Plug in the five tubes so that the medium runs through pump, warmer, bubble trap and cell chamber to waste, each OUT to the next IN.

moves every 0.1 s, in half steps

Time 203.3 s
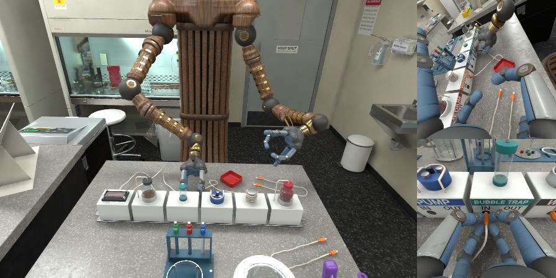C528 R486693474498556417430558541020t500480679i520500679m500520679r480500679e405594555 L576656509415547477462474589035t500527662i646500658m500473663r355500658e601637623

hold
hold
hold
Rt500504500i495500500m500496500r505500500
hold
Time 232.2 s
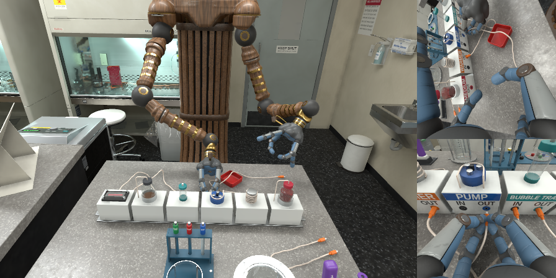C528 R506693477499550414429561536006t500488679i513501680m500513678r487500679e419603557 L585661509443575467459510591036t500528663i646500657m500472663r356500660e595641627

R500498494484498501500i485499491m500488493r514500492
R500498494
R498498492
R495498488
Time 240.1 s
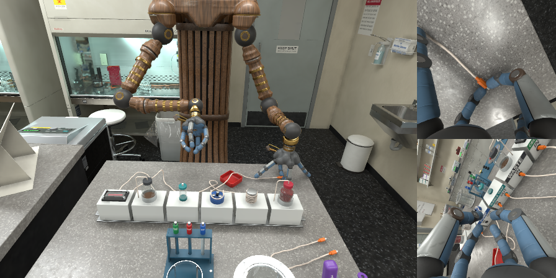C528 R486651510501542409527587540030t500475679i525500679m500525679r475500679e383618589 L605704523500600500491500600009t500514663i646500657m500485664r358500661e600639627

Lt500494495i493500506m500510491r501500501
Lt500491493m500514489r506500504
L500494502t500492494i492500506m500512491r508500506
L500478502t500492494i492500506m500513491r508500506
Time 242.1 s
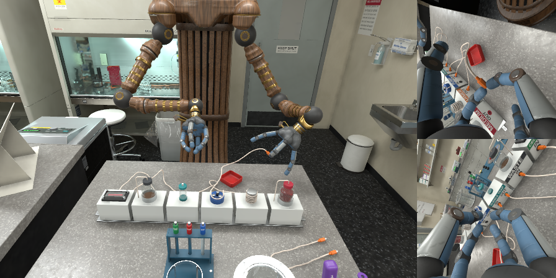C528 R486652510501542409527587540030t500475679i525500679m500525679r475500679e383618589 L580666518435576494534536587006t500513662i616500677m499487662r385500677e614631624

L464484494482516527500
L464484494482516527500
L464486496482514527500
L464486496480514527500
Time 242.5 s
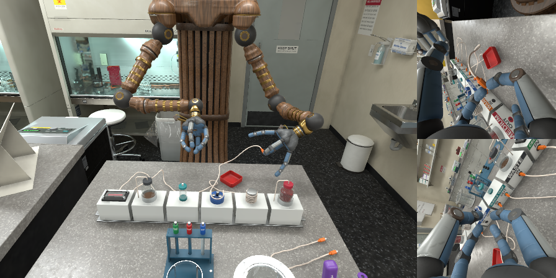C528 R486652510501542409527587541030t500475679i525500679m500525679r475500679e383618589 L572663516420560493535555576006t500513662i616500677m499487662r385500677e610633623

R500498504 L462486494478512527500
R514494507500496496500 L462484494478510527500
R529492510500492492500 L464484494478510525500
R541488513499486486500 L460486495478510525500
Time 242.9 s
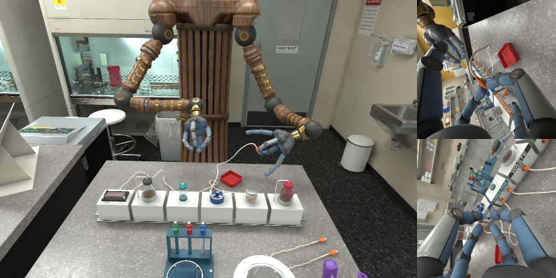C528 R492650512506542409529586542030t500475679i525500679m500525679r475500679e384619589 L564659514409541492528573562006t500513662i616500677m499487662r385500677e605636622

R549486517499482482500 L460484495478508527500
R551486517499478480500 L458484495476506528500e480506493
R551488517499476478500e482492505 L456484495476504526500e480506493
R547488517499476476500 L456482495476504526500
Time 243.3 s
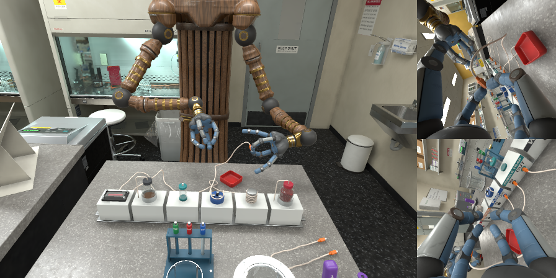C528 R504648515527539412535582546030t500475679i525500679m500525679r475500679e382617589 L554655512402520491514588546006t500513662i616500677m499487662r385500677e600637620

R547486517499474476500 L451482493476504526500
R547486515501474476500 L449482493478502525500
R549486515501474478500 L449480491478500525500
R549486515501476480500 L451482493479500521500
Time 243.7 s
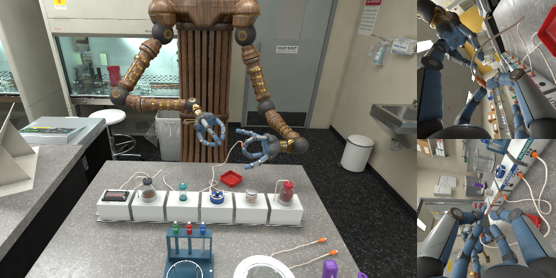C528 R514645518546533418539576552030t500475679i525500679m500525679r475500679e379615589 L545651510400502492499595531006t500513662i616500677m499487662r385500677e594640618

R549488515503478482500 L456482495483498517500
R545488515501482486500 L464484496489498513500
R541490511501488490500 L470488498493500510500
R536498500502494494500 L484492499494500506500
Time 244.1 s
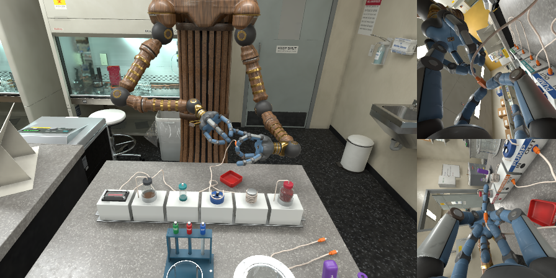C528 R525643521559529425540571559030t500475679i525500679m500525679r475500679e380615587 L536648509401491492489597521006t500513662i616500677m499487662r385500677e589641617

R535506488
R531510482
R527508484
R519506489 L498498502
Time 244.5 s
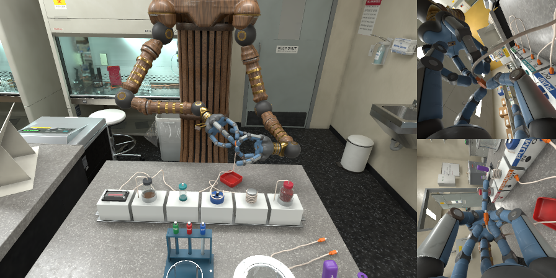C528 R533645517560529426540570559030t500475679i525500679m500525679r475500679e387617584 L536647509401490492488597520006t500513662i616500677m500487662r385500677e589641617

R512504493
R506500498
hold
hold
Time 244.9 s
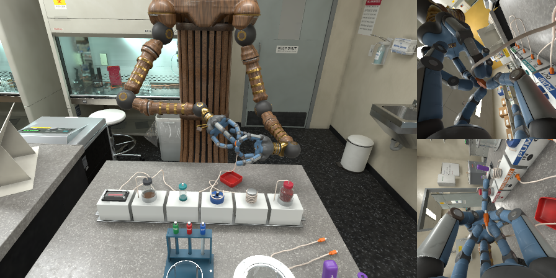C528 R535645516561528426540570559030t500475679i525500679m500525679r475500679e389618583 L536647508401490492488597520006t500512662i616500677m500487662r385500677e589641617

hold
hold
hold
hold
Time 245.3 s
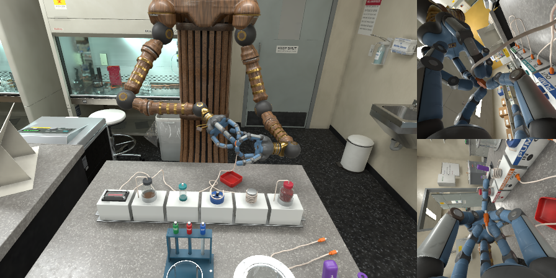C528 R535645516561528426540570559030t500475679i525500679m500525679r475500679e389618583 L536647508401490492488597520006t500512662i616500677m500487662r385500677e589641617

hold
R498500500496500494500t500504500i495500500m500495500r505500500
R500502500493500490500t500505500m500494500
R500502502494500492500t500505500i495500500r506500500
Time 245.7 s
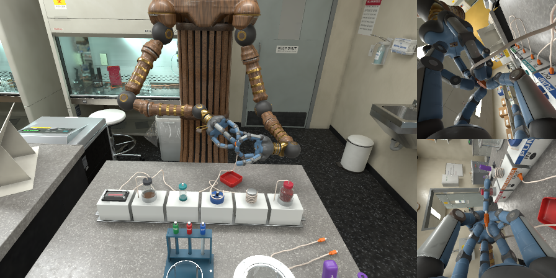C528 R535645516562524425543570557022t500479679i521500679m500521679r479500679e389620587 L536647508401490492488597520006t500512662i616500677m500487662r385500677e589641617

R500500504496500496500t500505500i494500500m500494500r506500500
R500500502t500505500i495500500m500494500r506500500
Rt500505500i494500500m500494500r506500500
Rt500505500i494500499m500493499r507500499
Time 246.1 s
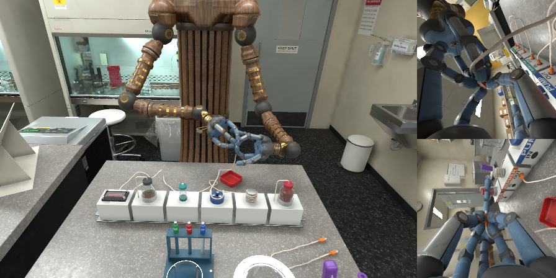C528 R535646516562522425543570556012t500484679i516500679m500516680r484500680e390622588 L536647508401490492488597520006t500512662i616500677m500487662r385500677e589641617

Rt500505500i494500500m500498499r502500499
Rt500502499i497500499m500496498r504500498
Rt500506497i491500496m500489495r511500495
Rt500510495i486500492m500483492r516500492
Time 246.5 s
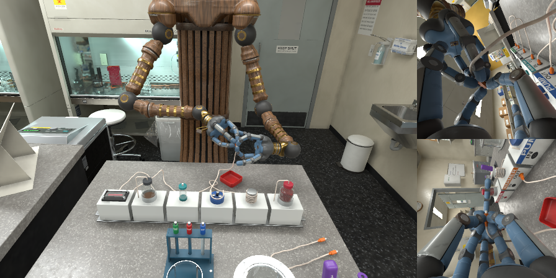C528 R535646516562522425543570556008t500486679i514500680m500514680r486499680e390622588 L536647508401490492488597520006t500512662i616500677m499487662r385500677e589641617

Rt500509496i487500493m500485493r515500493
hold
Rt500509495m499486492
Rt500510494i486500492m499484491r516501491
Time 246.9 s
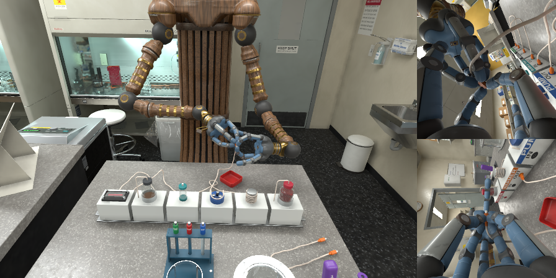C528 R535646516562522425543570556007t500487680i513500680m501514680r487499680e390622588 L536647508401490492488597520006t500512662i616500677m499487662r385500677e589641617

Rt500511494i484500491m499482490r517501490
Rt500509495i487500493m499485492r514501492
Ri486500492m499484491r516501491 Lt500493496i499500500m500511492
Rt500512493i482500490m499480489r520501489 Lt500497498m500505497
R498498502500500498500t500514492i480500488m499478487r522501487 Lt500501500i501500500m500499500
Li501500500
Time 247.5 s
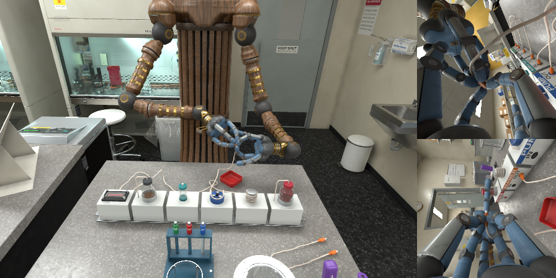C528 R535645516562522425544570556006t500487679i513500680m501513680r487499680e389622589 L536647508401490492488597520006t500513662i615500677m499487662r385500677e589641617

Rt500512493i482500489m499480488r520501488 Lt500502500m500498500
Rt500510495i486500492m499484491r516501491 Lt500503500m500498500
Lt500505500i505500497m500495500r494500498
Lt500511500i516500491m501488500r482500491
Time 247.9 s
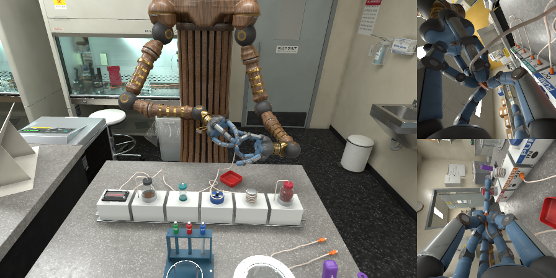C528 R535645516562522425544570556006t500487680i513500680m501513680r487499680e389622589 L536647509401490492488597520013t500516662i617500677m499484662r384500676e589641617

Ri485500492 Lt500511500i517500490m501488500r482500490
Li518500488m501492501r484500490
Lt500503501i515500489r485500489
Li512500491
